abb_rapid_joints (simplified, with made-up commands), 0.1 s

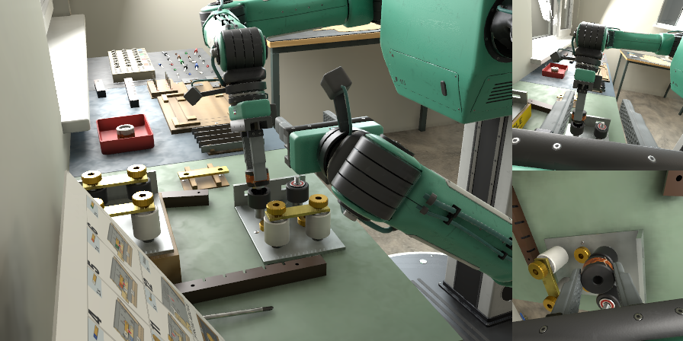R joints 84 10 -84 90 86 -74 85, 565 130 88, 3 35 -94, -9 -93 -35, 39. L joints 33 38 1 92 128 -96 -54, 554 299 232, -10 -99 -5, -100 10 1, 58. Torso joints 487. Base. Camera 879 964 504, -32 -85 -42, -93 37 -3
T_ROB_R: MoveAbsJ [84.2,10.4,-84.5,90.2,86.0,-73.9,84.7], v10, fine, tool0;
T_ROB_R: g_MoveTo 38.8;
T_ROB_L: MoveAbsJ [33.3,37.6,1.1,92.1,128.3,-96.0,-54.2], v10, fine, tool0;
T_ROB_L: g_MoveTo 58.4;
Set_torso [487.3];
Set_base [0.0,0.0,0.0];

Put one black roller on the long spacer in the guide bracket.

T_ROB_R: MoveAbsJ [84.4,10.4,-84.2,90.3,86.2,-74.2,84.8], v20, fine, tool0;
T_ROB_R: g_MoveTo 29.1;
Set_base [0.1,-0.1,0.0];
